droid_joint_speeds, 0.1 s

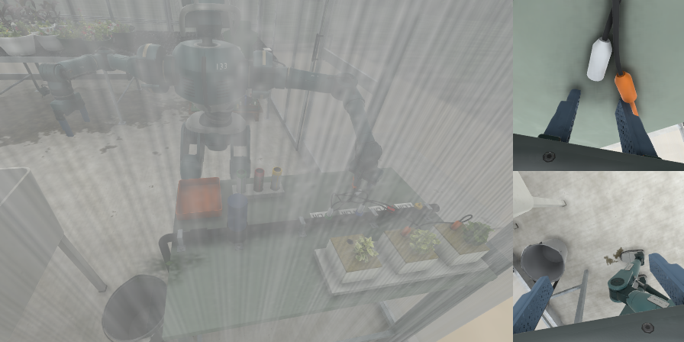R joints 97 129 -92 126 -91 96 -93, 170 -519 130, 0 0 -100, -100 0 0, 110. L joints 95 82 -119 79 -104 81 -48, 333 637 17, -25 31 -92, -76 -65 -1, 41. Torso joints 354. Base. Camera 1039 164 644, -77 4 -63, 1 100 6

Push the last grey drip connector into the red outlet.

[0.00, 0.00, 0.00, 0.00, 0.00, 0.00, 0.00, 0.00, 0.06, 0.03, 0.05, 0.06, -0.03, 0.11, 0.01, 0.62, 0.000, 0.000, 0.000, 0.00]
